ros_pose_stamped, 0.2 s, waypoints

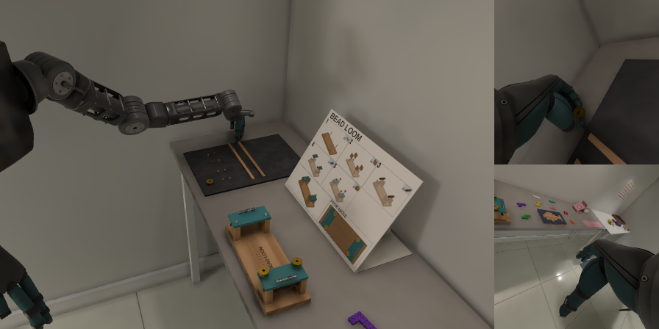R 433 -155 298, 0 0 -100, 100 0 0, 96, tips 15 -12 123, 24 105 124, 6 106 125, -10 40 66. L 180 899 15, -1 0 -100, 39 -92 0, 25, tips 15 -26 124, 24 -66 125, 6 -68 125, -10 -40 66. Base. Camera 971 -333 866, -43 71 -56, 85 52 0
right_pose: {position: {x: 0.4327, y: -0.1548, z: 0.2976}, orientation: {x: 0.707, y: 0.707, z: 0.000, w: 0.000}}
right_gripper: {position: 0.0960}
right_thumb: {thumb_x: 0.0150, thumb_y: -0.0123, thumb_z: 0.1230}
right_index: {index_x: 0.0237, index_y: 0.1054, index_z: 0.1243}
right_middle: {middle_x: 0.0061, middle_y: 0.1063, middle_z: 0.1253}
right_ring: {ring_x: -0.0102, ring_y: 0.0400, ring_z: 0.0664}
left_pose: {position: {x: 0.1803, y: 0.8993, z: 0.0153}, orientation: {x: -0.980, y: -0.197, z: 0.006, w: 0.001}}
left_gripper: {position: 0.0252}
left_thumb: {thumb_x: 0.0148, thumb_y: -0.0265, thumb_z: 0.1244}
left_index: {index_x: 0.0238, index_y: -0.0657, index_z: 0.1255}
left_middle: {middle_x: 0.0059, middle_y: -0.0676, middle_z: 0.1248}
left_ring: {ring_x: -0.0099, ring_y: -0.0404, ring_z: 0.0660}
base: {forward: 0.0000, left: 0.0000, turn_left: 0.000}

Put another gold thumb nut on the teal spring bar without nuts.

right_pose: {position: {x: 0.4325, y: -0.1546, z: 0.2976}, orientation: {x: 0.707, y: 0.707, z: 0.000, w: 0.000}}
right_thumb: {thumb_x: 0.0149, thumb_y: -0.0120, thumb_z: 0.1231}
right_index: {index_x: 0.0231, index_y: 0.1056, index_z: 0.1243}
right_middle: {middle_x: 0.0059, middle_y: 0.1063, middle_z: 0.1253}
right_ring: {ring_x: -0.0102, ring_y: 0.0400, ring_z: 0.0663}
left_pose: {position: {x: 0.1803, y: 0.8995, z: 0.0156}, orientation: {x: -0.980, y: -0.197, z: 0.006, w: 0.001}}
left_gripper: {position: 0.0177}
left_thumb: {thumb_x: 0.0148, thumb_y: -0.0305, thumb_z: 0.1244}
left_index: {index_x: 0.0238, index_y: -0.0607, index_z: 0.1255}
left_middle: {middle_x: 0.0059, middle_y: -0.0636, middle_z: 0.1248}
left_ring: {ring_x: -0.0099, ring_y: -0.0404, ring_z: 0.0661}
